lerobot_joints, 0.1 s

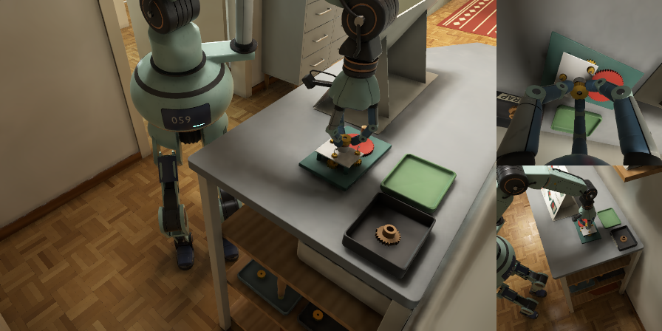R joints -37 29 90 -8 52 -75, 412 325 71, 0 0 -100, -45 89 0, 22, tips 0 -18 146, 17 9 146, -16 11 146. Torso joints 191. Base. Camera 958 10 510, -74 14 -65, 20 98 -1
{"j1.pos": -37.3, "j2.pos": 29.4, "j3.pos": 90.5, "j4.pos": -8.3, "j5.pos": 51.9, "j6.pos": -75.0, "grip.pos": 15, "thumb_x.pos": 0.0, "thumb_y.pos": -18.4, "thumb_z.pos": 146.1, "index_x.pos": 16.7, "index_y.pos": 9.2, "index_z.pos": 146.0, "middle_x.pos": -16.0, "middle_y.pos": 10.6, "middle_z.pos": 145.7, "t1.pos": 190.5, "forward.pos": 0.0, "left.pos": 0.0, "turn_left.pos": 0.0}

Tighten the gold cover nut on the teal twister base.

{"j1.pos": -37.3, "j2.pos": 29.4, "j3.pos": 90.2, "j4.pos": -8.1, "j5.pos": 52.5, "j6.pos": -45.3, "grip.pos": 5, "thumb_x.pos": 0.0, "thumb_y.pos": -6.2, "thumb_z.pos": 140.6, "index_x.pos": 1.2, "index_y.pos": 1.1, "index_z.pos": 137.8, "middle_x.pos": -2.2, "middle_y.pos": 1.3, "middle_z.pos": 137.8, "t1.pos": 190.5, "forward.pos": 0.0, "left.pos": -0.2, "turn_left.pos": 0.0}
